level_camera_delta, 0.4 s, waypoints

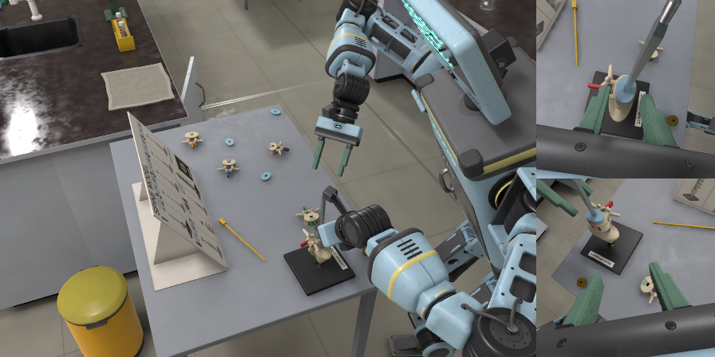R 133 854 969, -29 75 -60, -90 -1 44, 56. L 117 890 789, -28 74 61, 91 1 41, 38. Base. Camera 1057, -2 67 74, 100 2 0

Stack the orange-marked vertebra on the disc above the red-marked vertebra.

R500500500 L509485435
